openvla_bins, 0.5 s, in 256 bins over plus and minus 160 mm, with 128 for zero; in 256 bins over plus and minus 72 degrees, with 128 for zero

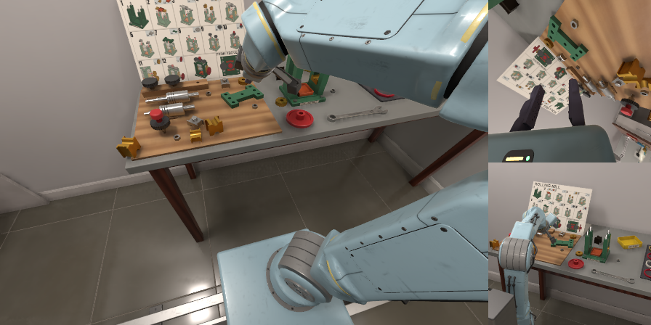R 13 -210 460, -16 -9 98, -27 96 5, 41. Base. Camera 377, 0 -63 -78

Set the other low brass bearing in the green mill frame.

96 155 129 140 135 56 145 128 128 128
